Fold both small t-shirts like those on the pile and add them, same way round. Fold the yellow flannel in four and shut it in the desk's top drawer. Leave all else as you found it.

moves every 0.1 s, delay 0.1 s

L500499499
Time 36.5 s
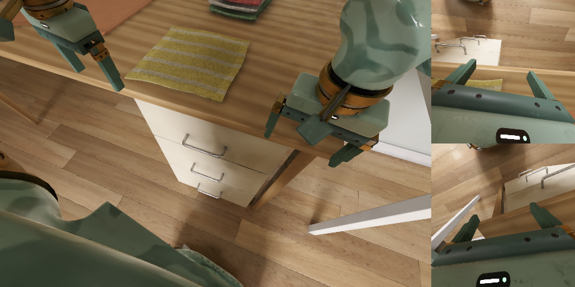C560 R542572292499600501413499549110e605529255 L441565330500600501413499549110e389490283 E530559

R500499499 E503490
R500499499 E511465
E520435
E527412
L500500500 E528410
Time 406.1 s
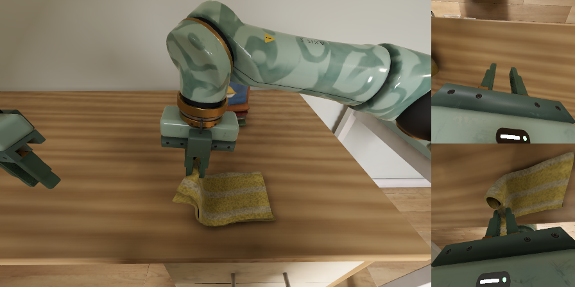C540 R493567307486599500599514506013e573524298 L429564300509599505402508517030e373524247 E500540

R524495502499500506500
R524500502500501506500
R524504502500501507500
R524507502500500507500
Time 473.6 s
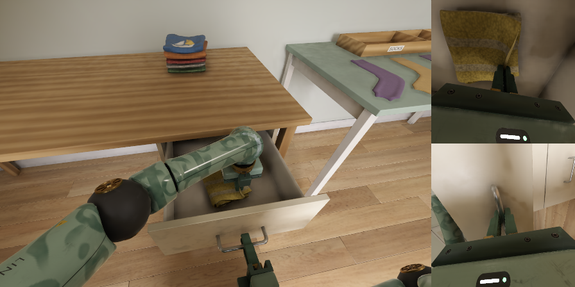C545 R522623289483521596504598480010e601603258 L524632329503600504598497518003e467568281 E490545

L500503500
L501505500
L501504500
hold
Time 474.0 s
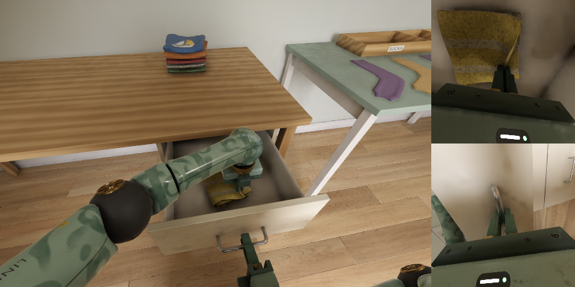C545 R522623289483521596504598480010e601603258 L524634329503600504598497518003e467568281 E490545

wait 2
L501499500500500500527
L501498500
L502497500
hold
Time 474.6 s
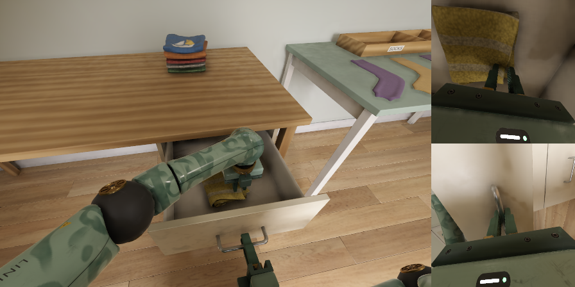C545 R522623289483521596504598480010e601603258 L524634329503600504598497518030e468568280 E490545

hold
L500499499
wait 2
L499494499
L499489499
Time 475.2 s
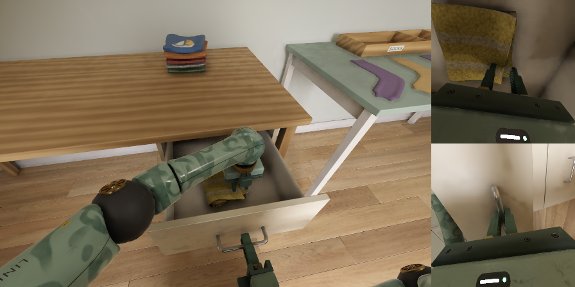C545 R522623289483521596504598480010e601603258 L525633329502600504598497518030e468568280 E490545

L499485498e491493505
L498483498e490492506
L497480497500500499500e488493506
L497477496500500498500
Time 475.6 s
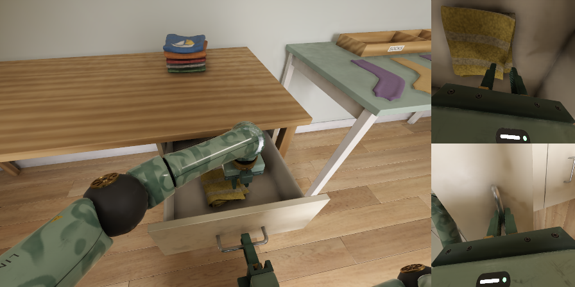C545 R522623289483521596504598480010e601603258 L524627329503600504598497518030e465565282 E490545

L496473496500500498500
L495471495500500498500
L494468495500500497500
L494467494500500497500
